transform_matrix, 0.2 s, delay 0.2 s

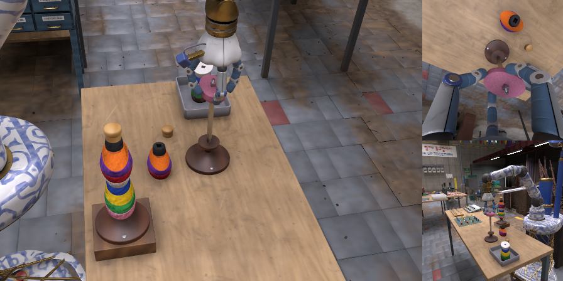R 534 -205 1024, 0 2 -100, 40 92 2, 48, tips 0 -20 146, 31 16 147, -36 19 147. Base. Camera 46 -844 1610, 45 59 -67, 82 -56 6
matrix: -0.917 0.398 0.000 0.534 0.398 0.917 0.021 -0.205 0.008 0.019 -1.000 1.024; gripper: 0.048; thumb: 0.000 -0.020 0.146; index: 0.031 0.016 0.147; middle: -0.036 0.019 0.147
base: 0.000 0.000 0.000

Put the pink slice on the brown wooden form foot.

matrix: -0.917 0.392 0.079 0.534 0.400 0.895 0.197 -0.205 0.007 0.212 -0.977 0.977; gripper: 0.033; thumb: 0.000 -0.018 0.146; index: 0.021 0.014 0.145; middle: -0.026 0.017 0.145
